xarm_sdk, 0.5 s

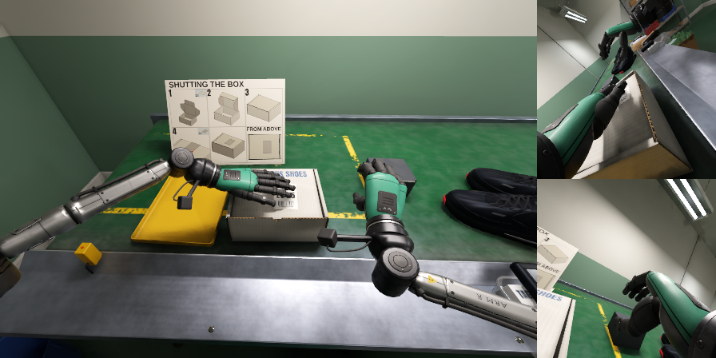R 517 -195 169, 83 -6 -56, 54 -20 82, 45, tips 15 17 124, 21 77 125, 4 78 125, -13 77 121, -28 80 110. L 524 49 72, 8 -33 -94, -9 94 -34, 29, tips 55 -104 74, 26 -142 99, 4 -153 102, -18 -145 97, -40 -123 85. Base. Head 2 35. Camera 138 3 514, 75 3 -66, 3 -100 0
right.set_servo_cartesian([517.5, -195.0, 168.7, 124.3, -7.9, 80.8])
right.set_gripper_position(401)
right.move_thumb(14.6, 16.9, 124.0)
right.move_index(21.4, 76.8, 125.2)
right.move_middle(4.0, 77.6, 125.1)
right.move_ring(-12.6, 77.4, 121.3)
right.move_little(-27.8, 79.7, 109.7)
left.set_servo_cartesian([523.9, 49.5, 71.8, -160.3, 2.3, -173.7])
left.set_gripper_position(252)
left.move_thumb(55.3, -104.1, 74.4)
left.move_index(26.4, -141.9, 98.5)
left.move_middle(4.2, -153.3, 101.9)
left.move_ring(-18.1, -144.6, 97.2)
left.move_little(-40.0, -122.6, 85.2)
base.move(0.0, 0.0, 0.0)
head.move(2.0, 35.0)

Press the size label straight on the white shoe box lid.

right.set_servo_cartesian([532.1, -237.8, 172.9, 125.8, -12.2, 78.1])
right.set_gripper_position(619)
right.move_thumb(14.6, 4.2, 124.0)
right.move_index(21.5, 89.3, 125.2)
right.move_middle(3.9, 89.1, 125.1)
right.move_ring(-12.6, 89.9, 121.3)
right.move_little(-26.8, 89.3, 108.7)
left.set_servo_cartesian([521.2, 48.1, 71.7, -160.0, 1.9, -173.7])
left.set_gripper_position(258)
left.move_thumb(55.3, -103.9, 74.9)
left.move_index(26.6, -143.2, 96.5)
left.move_middle(4.2, -153.3, 102.0)
left.move_ring(-18.2, -144.6, 97.1)
left.move_little(-40.0, -122.4, 85.1)
base.move(-0.1, -0.1, 0.0)
